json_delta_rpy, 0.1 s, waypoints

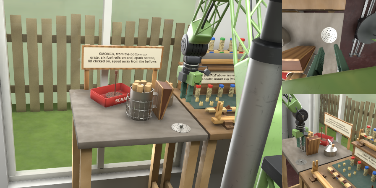R 723 -55 137, 1 1 -100, -96 -26 -1, 30. Base. Camera -446 497 681, 88 -27 -39, -25 -96 9

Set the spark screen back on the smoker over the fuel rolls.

{"arm": {"position": {"x": 0.4, "y": 0.2, "z": -50.7}, "rotation": {"roll": -0.4, "pitch": 0.2, "yaw": 2.5}}, "base": {"forward": 0.0, "left": -0.4, "turn_left": 0.0}}
